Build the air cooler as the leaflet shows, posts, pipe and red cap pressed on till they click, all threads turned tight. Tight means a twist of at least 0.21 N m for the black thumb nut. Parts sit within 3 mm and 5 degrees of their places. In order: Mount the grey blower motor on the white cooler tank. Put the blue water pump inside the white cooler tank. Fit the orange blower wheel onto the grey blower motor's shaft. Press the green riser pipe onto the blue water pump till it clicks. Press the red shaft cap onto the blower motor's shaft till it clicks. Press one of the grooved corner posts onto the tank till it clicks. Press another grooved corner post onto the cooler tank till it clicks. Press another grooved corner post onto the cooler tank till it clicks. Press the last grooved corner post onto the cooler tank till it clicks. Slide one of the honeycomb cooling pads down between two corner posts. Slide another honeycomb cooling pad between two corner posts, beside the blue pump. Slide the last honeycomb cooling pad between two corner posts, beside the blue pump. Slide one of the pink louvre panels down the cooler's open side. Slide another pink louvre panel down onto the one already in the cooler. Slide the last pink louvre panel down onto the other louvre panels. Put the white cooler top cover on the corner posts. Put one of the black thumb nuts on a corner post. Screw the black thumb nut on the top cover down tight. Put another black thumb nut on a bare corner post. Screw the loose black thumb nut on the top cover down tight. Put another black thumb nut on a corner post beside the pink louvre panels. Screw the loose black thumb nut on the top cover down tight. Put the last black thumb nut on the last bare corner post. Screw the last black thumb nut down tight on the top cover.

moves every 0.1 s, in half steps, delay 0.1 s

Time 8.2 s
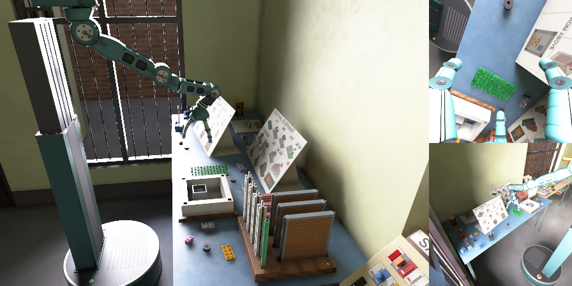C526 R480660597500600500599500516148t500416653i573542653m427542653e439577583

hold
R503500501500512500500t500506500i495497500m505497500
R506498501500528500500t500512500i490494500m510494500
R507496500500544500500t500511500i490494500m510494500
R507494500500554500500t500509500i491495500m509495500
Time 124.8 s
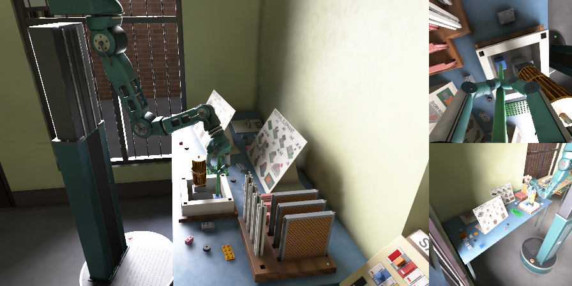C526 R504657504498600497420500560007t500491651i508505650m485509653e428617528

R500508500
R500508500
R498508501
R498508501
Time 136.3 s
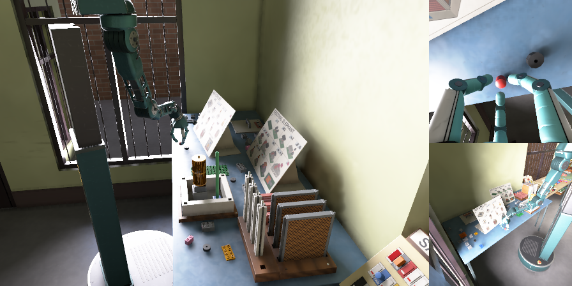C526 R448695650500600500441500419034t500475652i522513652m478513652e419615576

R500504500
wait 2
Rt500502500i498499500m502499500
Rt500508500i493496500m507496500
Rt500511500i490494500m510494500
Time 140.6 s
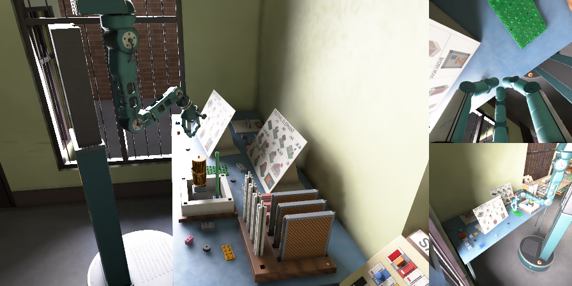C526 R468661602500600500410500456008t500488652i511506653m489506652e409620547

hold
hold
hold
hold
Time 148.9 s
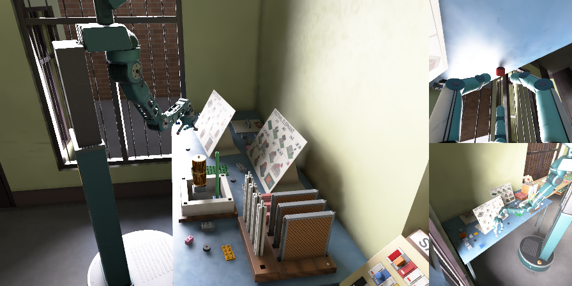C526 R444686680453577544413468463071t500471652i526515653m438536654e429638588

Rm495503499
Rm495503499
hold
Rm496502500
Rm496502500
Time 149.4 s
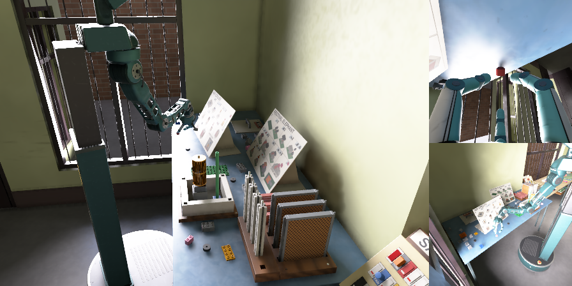C526 R444686680453577544413468463077t500471652i526515653m429541653e429638588

Rm496502499
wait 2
R500480500503500505500t500502500i498499500m504497500
R502464499508500509500m510495500
R503476498513498513500m510494500
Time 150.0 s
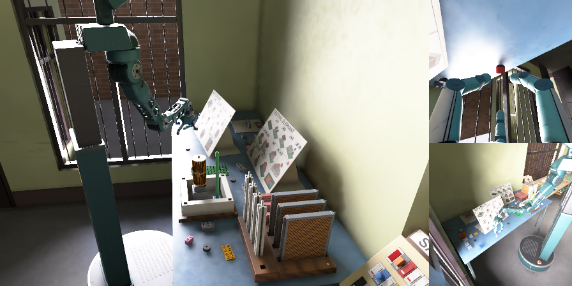C526 R444682681451574546414466463073t500472652i524514653m432539653e429638588

R502504496515498516500m510494500
R504528495513500516500m510494500
R503538498508500509500m510494500
R502528499505500504500m510494500
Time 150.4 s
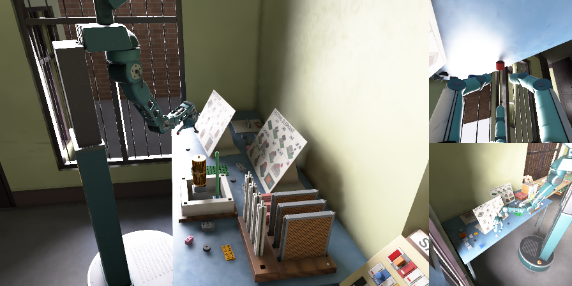C526 R445686680444565551418461459062t500473652i524514653m445532653e431639585

R500512500m510494500
Rm510494500
Rm510494500
Rm510494500
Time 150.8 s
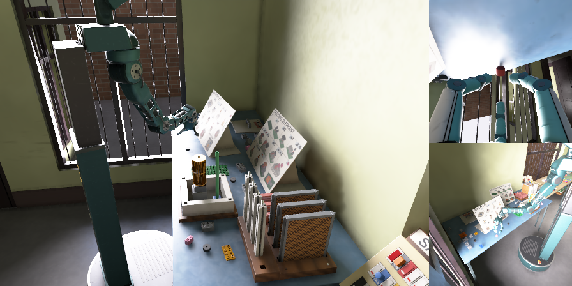C526 R445687680444564552418461458053t500473652i524514653m457525653e431639585

Rm510494500
Rm511494500
Rm511494500
Rm505497500
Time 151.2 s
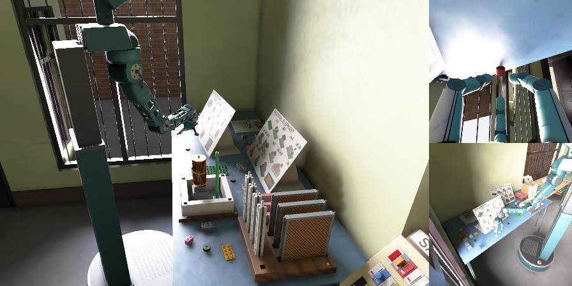C526 R445687680444564552418461458044t500473652i524514653m469518653e431639585

Rt500506498i492496497m505497498
Rt500499500i500500499m503499500
Rt500499500i502501500m504498500
Rt500497501
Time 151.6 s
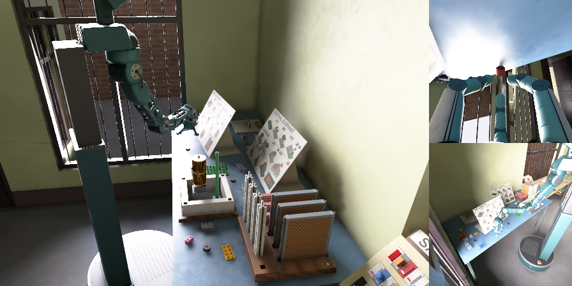C526 R445687680444564552418461458038t500473652i522513652m474515652e431639585

Ri502501501
hold
hold
Rt500498500i501501500m496503500
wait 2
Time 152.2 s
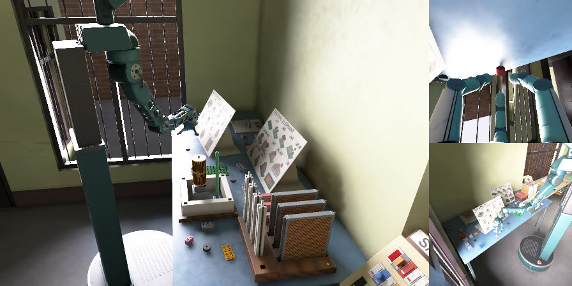C526 R445687680444564552418461458042t500471652i525514652m473516652e431639585

hold
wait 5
R492506505499496496500
R485514510501494490500
R480520513502494492500
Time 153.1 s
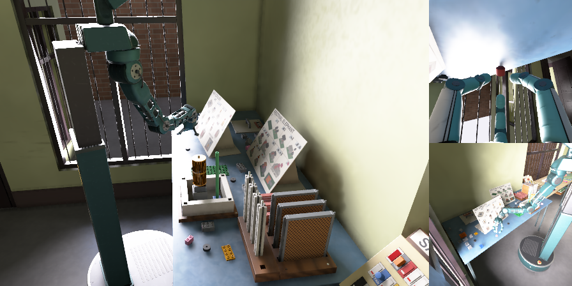C526 R444688681444565551418463457044t500471652i525514652m472516652e430639586

R480522513
R483518514
R487514513499500498500
R492512510
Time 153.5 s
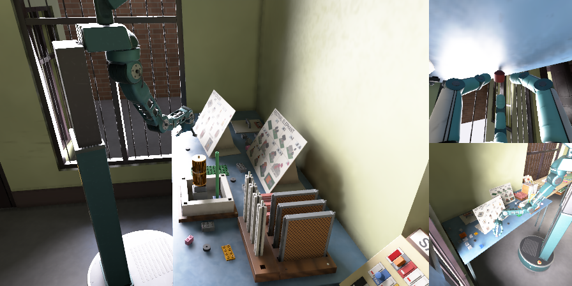C526 R440692683445566550418466455044t500471652i525514652m472516652e429638588

R493510507
R495506503
hold
hold
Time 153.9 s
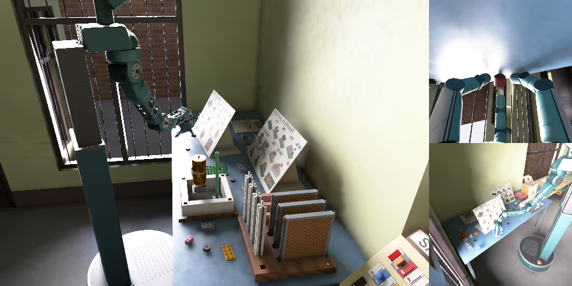C526 R439694685445567550417466455044t500471652i525514652m472516652e429638589

Rt500505501i497498501
hold
Rt500506500
Rt500504499i497498501
Ri497498500
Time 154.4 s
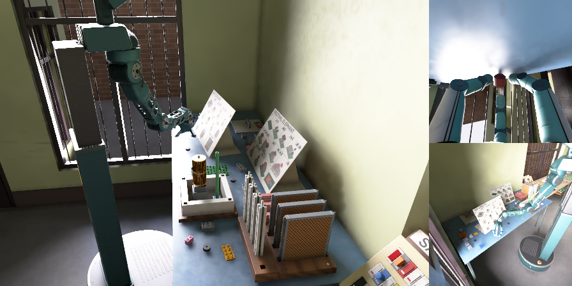C526 R439694685445567550417466455038t500476653i522513653m472516652e429638589

Ri497498501
Ri496498500
Ri496498499
Ri495497499
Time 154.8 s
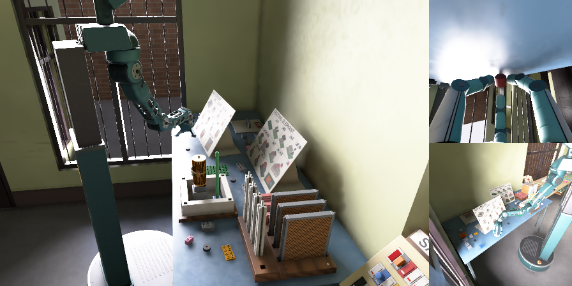C526 R439694685445567550417466455034t500478652i519511654m472516652e429638589

Ri495497499
Rt500501500
Rt500502500i495497498
Rt500503500i494496497
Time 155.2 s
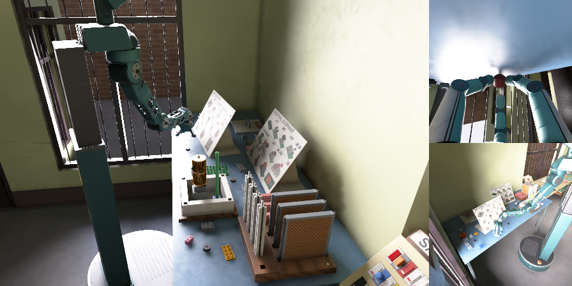C526 R439694685445567550417466455033t500477653i516509654m472516652e429638589

Rt500505500i493496497
Rt500506499i493496497
Rt500507497i493496497
hold
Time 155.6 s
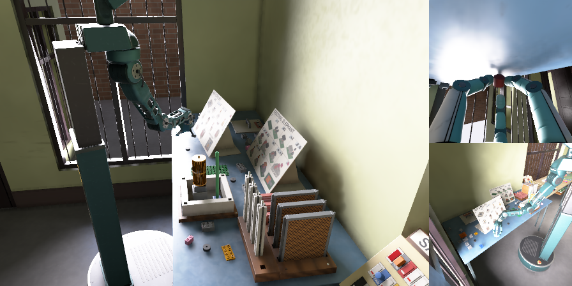C526 R439694685445567550417466455031t500478654i514508653m472516652e429638589

hold
hold
R500496500501502502500
R500492500501502504500
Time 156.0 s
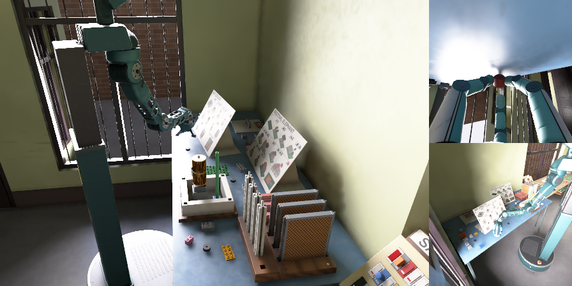C526 R439694685445567550417466455031t500478653i515508653m472516652e429638588

R502488499499504506500
R503484501496506505500
R504488502492504498500
R503492505488502489500
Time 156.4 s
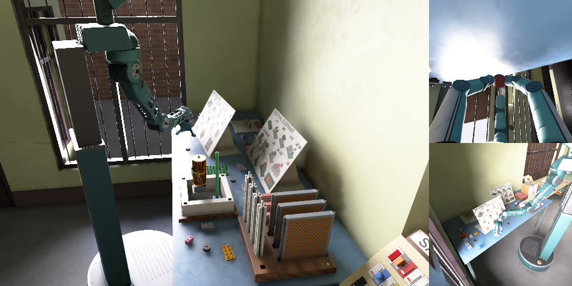C526 R439691685445566551417463459031t500478653i515508653m472516652e429638589

R504496502482500480500
R506498501479500478500
R507500500477500477500
R509500499477500477500
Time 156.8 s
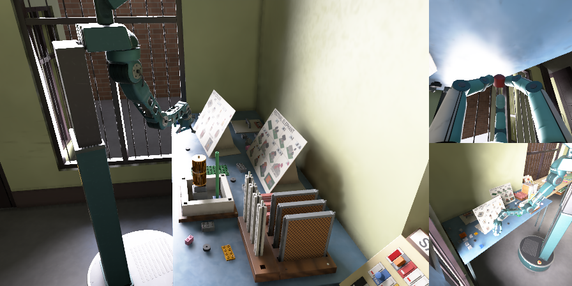C526 R440691685454579542412469464031t500478653i515508653m472516652e427635593

R511500498477500477500
R511500498479500475500
R511500498478500474500
R509500499477498477500
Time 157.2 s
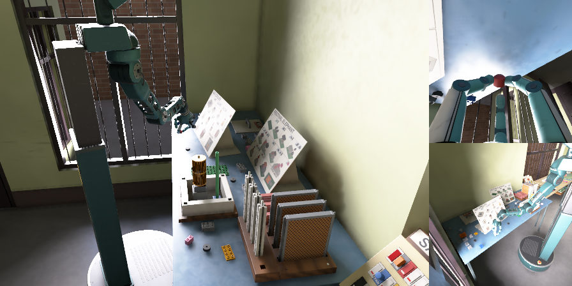C526 R443692684469591529408479468031t500478653i515508653m472516652e425631600

R509500499479500478500
R508502497481500479500
R508502497483500482500
R506502498486500485500
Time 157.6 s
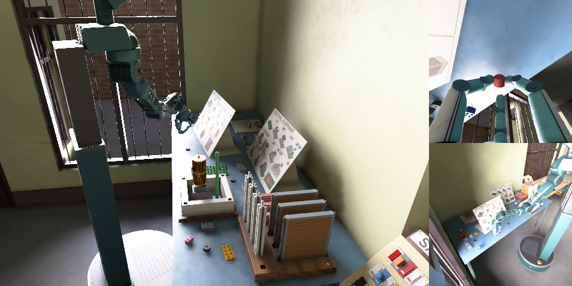C526 R445692683484598514405489470031t500478653i515508653m472516652e423626606

R504502499491500489500
R502500499495500492500
hold
hold
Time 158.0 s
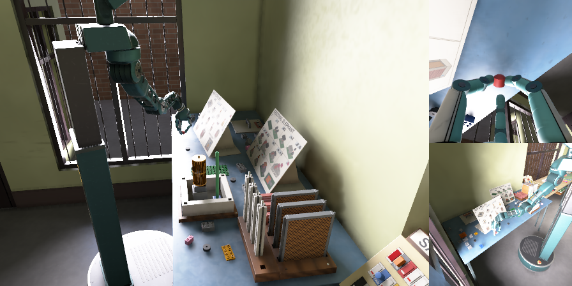C526 R446692683491599508405494470031t500478653i515508653m472516652e422624609

hold
R502508499
R500516500
R500518500
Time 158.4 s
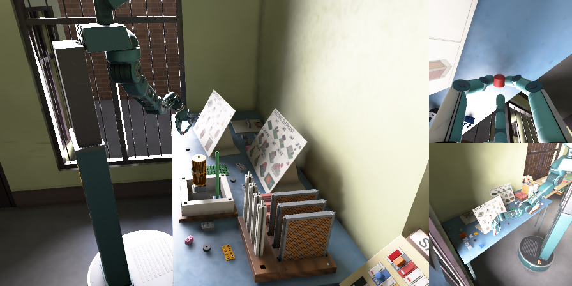C526 R446694683491599508405494470031t500478653i515508653m472516652e422623609

R501512502
R500508500
Rt500500499i497498498
Ri495497498
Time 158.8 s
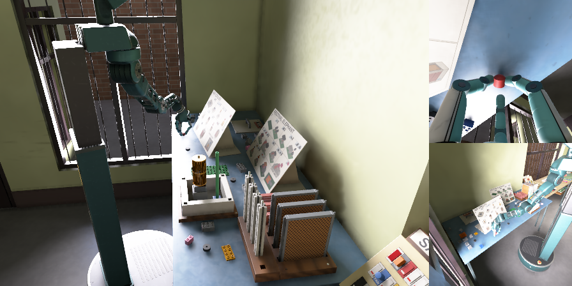C526 R446695683491599508405494470031t500478653i514508653m472516652e422623610

Ri493496497
Rt500497498i503502499
Rt500497498
Rt500496498
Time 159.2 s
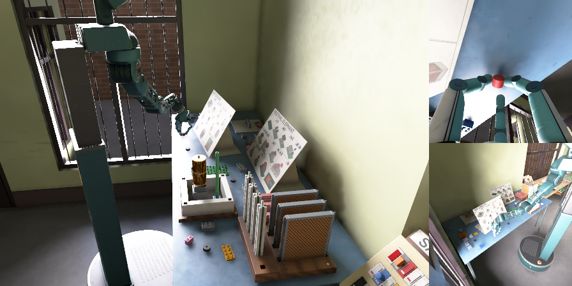C526 R446696683491599508405494470034t500474651i515509652m472516652e422623610

Rt500494500i503502500
Rt500492501i503502499
Rt500495502i503502500
Rt500498501i504502500
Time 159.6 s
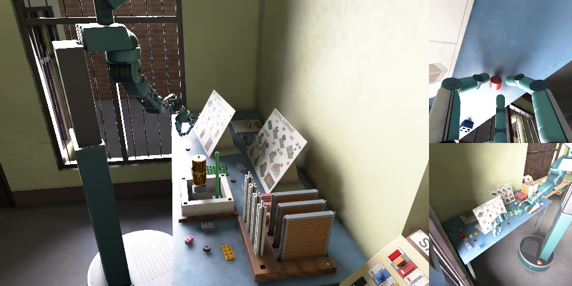C526 R446696683491599508405494470042t500466652i519511651m472516652e422623610

Ri505503501
Rt500501500
Ri505503500
Ri505503500
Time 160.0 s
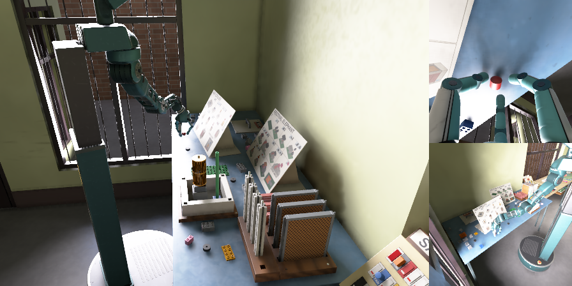C526 R446696683491599508405494470046t500467652i524514652m472516652e422623610

Ri505503500
hold
hold
R500498500
hold
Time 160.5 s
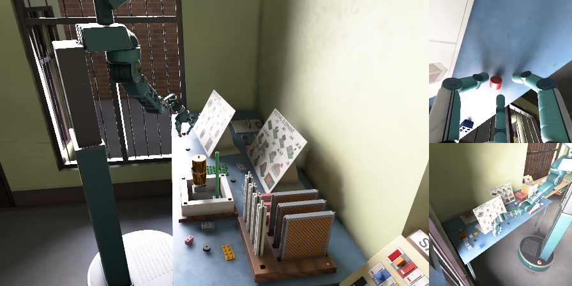C526 R446696683491599508405494470049t500467652i529516652m472516652e422623610

R500498500
R500498500
R502494499
R502490499
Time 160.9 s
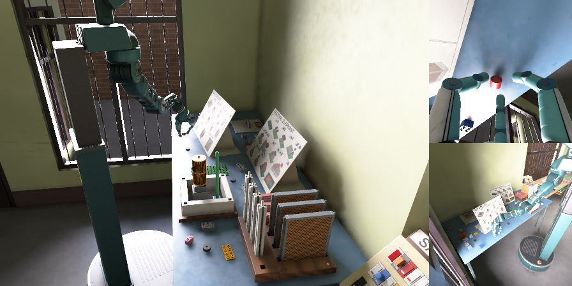C526 R446695683491599508405494470049t500467652i529517652m472516652e422623609

R502486499
R502482499
R502476496
R502470496
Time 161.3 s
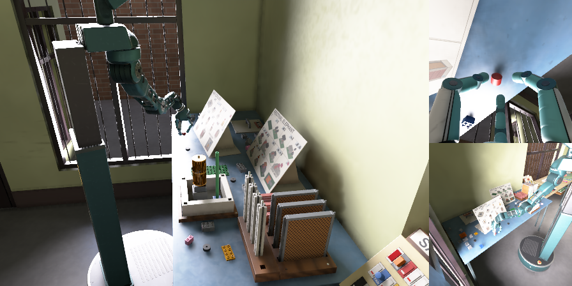C526 R447691683491599508405494470049t500467652i529517652m472516652e422624608

R503464498
R505462497
R503474498
R501490497
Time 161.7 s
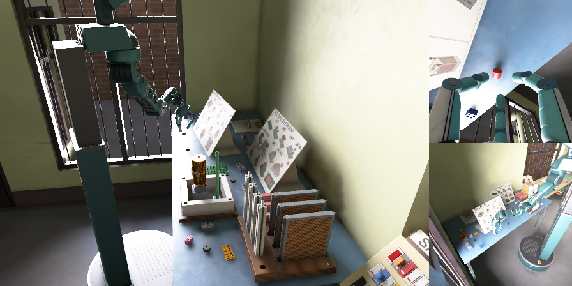C526 R447685682491599509405494470049t500467652i529517652m472516652e423625607

R500498500
hold
B500500501
B499500508
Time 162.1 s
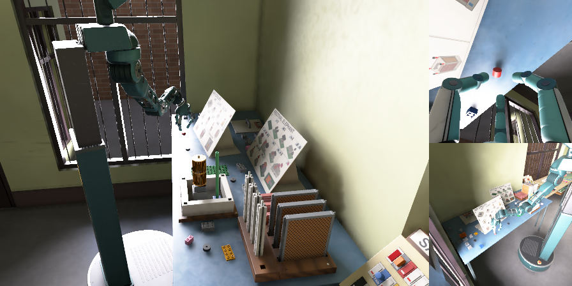C526 R447684682491599508405494470049t500467652i529517652m472516652e423625607

B497500522
R497500499 B495500539
B493500554
R494500502 B491500565
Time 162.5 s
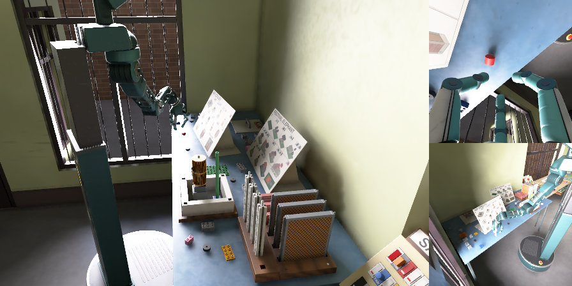C526 R432684686490599507408494461049t500467652i529517652m472516652e414625609

B490499572
R497498499 B490499574
B490499573
B491499569
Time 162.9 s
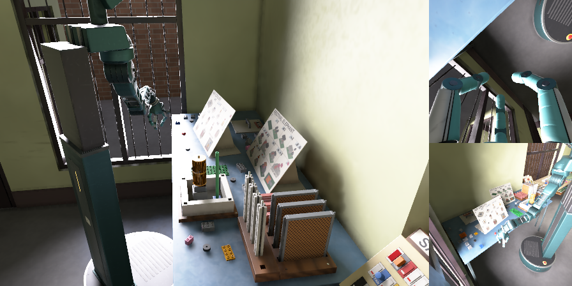C526 R396684688489599505418494443049t500467652i529517652m472516652e395625609

B492499561
B493500549
R503500501 B495500534
R504500499 B498500518
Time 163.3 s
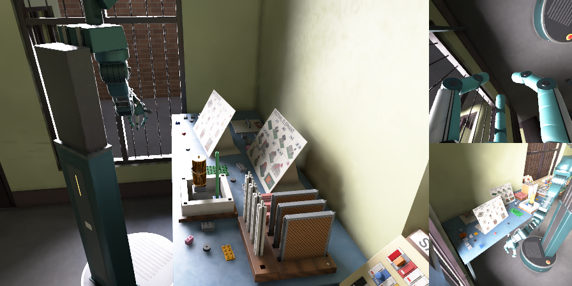C526 R371684685489599504427494431049t500467652i529517652m472516652e382625607

R506500501 B503500505
B514500498
B527500496
B541500495
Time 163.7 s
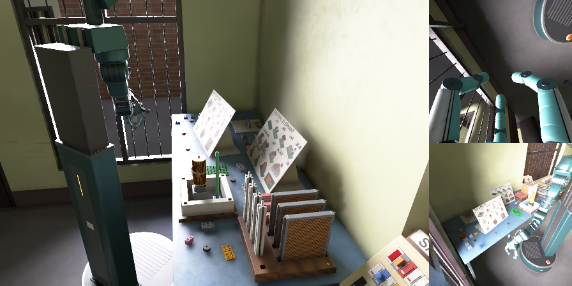C526 R373684689489599504428495431049t500467652i529517652m472516652e385625611

B551500494
B560499493
B565499492
B566499492
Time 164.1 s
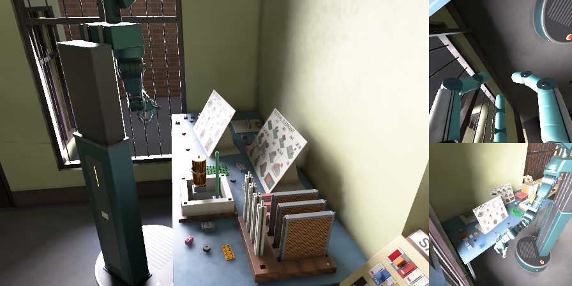C526 R390684709489599504426494433049t500467652i529517652m472516652e400625631

B564500494
B560500494
B552500494
B542500494
